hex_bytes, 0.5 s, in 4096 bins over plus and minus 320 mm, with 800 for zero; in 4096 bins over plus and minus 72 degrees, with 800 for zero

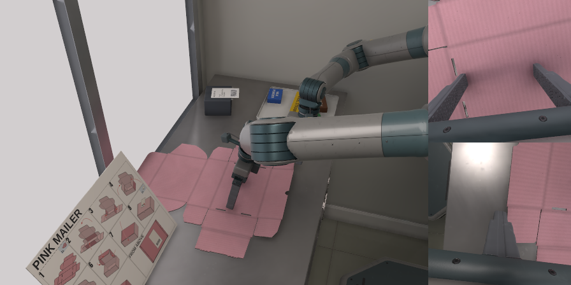R 258 1008 1187, -11 98 -18, -94 -4 33, 0. L 35 1034 1065, -21 97 8, 35 0 94, 120. Base. Camera 1051, -2 61 79, 100 4 0

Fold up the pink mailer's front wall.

A2B7C88FE8328027D4FFF8007FA801800800800100800800800
